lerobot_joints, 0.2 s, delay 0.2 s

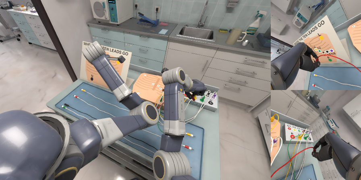R joints -49 55 26 69 -70 -90 43, 593 -50 173, 12 -27 -96, 78 -57 25, 0, tips 14 35 124, 16 56 125, 6 45 64, -10 43 57, -22 41 52. L joints -17 65 58 102 -42 -83 -40, 522 432 227, 9 21 -97, -88 -43 -18, 1, tips 15 -35 124, 16 -57 125, 7 -44 64, -10 -43 57, -21 -41 52. Torso joints 615. Base. Camera 107 38 618, 63 31 -71, 45 -90 0
{"right_j1.pos": -49.0, "right_j2.pos": 54.7, "right_j3.pos": 26.2, "right_j4.pos": 68.9, "right_j5.pos": -70.4, "right_j6.pos": -90.3, "right_j7.pos": 43.4, "right_grip.pos": 0, "right_thumb_x.pos": 13.8, "right_thumb_y.pos": 35.2, "right_thumb_z.pos": 124.5, "right_index_x.pos": 16.3, "right_index_y.pos": 56.3, "right_index_z.pos": 124.8, "right_middle_x.pos": 6.3, "right_middle_y.pos": 45.0, "right_middle_z.pos": 64.0, "right_ring_x.pos": -10.1, "right_ring_y.pos": 42.7, "right_ring_z.pos": 57.0, "right_little_x.pos": -22.1, "right_little_y.pos": 41.4, "right_little_z.pos": 51.8, "left_j1.pos": -17.2, "left_j2.pos": 64.7, "left_j3.pos": 57.8, "left_j4.pos": 102.5, "left_j5.pos": -41.8, "left_j6.pos": -82.9, "left_j7.pos": -40.3, "left_grip.pos": 1, "left_thumb_x.pos": 15.1, "left_thumb_y.pos": -35.1, "left_thumb_z.pos": 123.9, "left_index_x.pos": 16.2, "left_index_y.pos": -57.1, "left_index_z.pos": 124.9, "left_middle_x.pos": 6.8, "left_middle_y.pos": -44.4, "left_middle_z.pos": 64.4, "left_ring_x.pos": -9.8, "left_ring_y.pos": -42.6, "left_ring_z.pos": 57.2, "left_little_x.pos": -21.4, "left_little_y.pos": -41.5, "left_little_z.pos": 52.0, "t1.pos": 614.7, "forward.pos": 0.0, "left.pos": 0.0, "turn_left.pos": 0.0}

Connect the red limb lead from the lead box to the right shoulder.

{"right_j1.pos": -43.3, "right_j2.pos": 61.4, "right_j3.pos": 27.8, "right_j4.pos": 57.9, "right_j5.pos": -68.5, "right_j6.pos": -83.9, "right_j7.pos": 60.6, "right_grip.pos": 0, "right_thumb_x.pos": 15.8, "right_thumb_y.pos": 49.2, "right_thumb_z.pos": 120.5, "right_index_x.pos": 18.3, "right_index_y.pos": 42.3, "right_index_z.pos": 119.8, "right_middle_x.pos": 6.3, "right_middle_y.pos": 45.2, "right_middle_z.pos": 62.8, "right_ring_x.pos": -10.1, "right_ring_y.pos": 42.9, "right_ring_z.pos": 55.7, "right_little_x.pos": -21.9, "right_little_y.pos": 42.2, "right_little_z.pos": 51.2, "left_j1.pos": -19.4, "left_j2.pos": 69.5, "left_j3.pos": 58.3, "left_j4.pos": 87.5, "left_j5.pos": -45.3, "left_j6.pos": -75.9, "left_j7.pos": -18.7, "left_grip.pos": 0, "left_thumb_x.pos": 16.1, "left_thumb_y.pos": -40.8, "left_thumb_z.pos": 122.2, "left_index_x.pos": 17.0, "left_index_y.pos": -51.6, "left_index_z.pos": 123.0, "left_middle_x.pos": 6.8, "left_middle_y.pos": -44.4, "left_middle_z.pos": 64.7, "left_ring_x.pos": -9.9, "left_ring_y.pos": -42.6, "left_ring_z.pos": 57.3, "left_little_x.pos": -20.9, "left_little_y.pos": -41.5, "left_little_z.pos": 52.3, "t1.pos": 614.8, "forward.pos": -0.1, "left.pos": -0.1, "turn_left.pos": 0.0}
